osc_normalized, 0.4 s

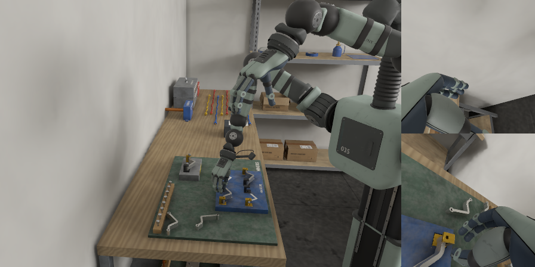R 409 -328 950, 0 0 -100, 88 48 0, 20, tips 12 23 104, 20 55 105, 5 55 105, -8 34 55. L 568 58 1414, 0 0 -100, -100 0 0, 81, tips 13 10 103, 18 -89 104, 3 -89 105, -11 -90 102. Base. Camera 951 605 1613, -40 -84 -38, -90 43 2

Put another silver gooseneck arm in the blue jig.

[0.201, 0.133, 0.004, -0.001, -0.008, 0.445, 0.51, 0.000, 0.000, 0.000, 0.000, 0.000, 0.000, 0.000, 0.000, 0.000, 0.000, 0.000, 0.000, 0.000, 0.002, 0.000, 0.000, 0.000, 0.000, -1.00, 0.000, 0.000, 0.000, 0.000, 0.000, 0.000, 0.000, 0.000, 0.000, 0.000, 0.000, 0.000, 0.000, 0.000, 0.000]
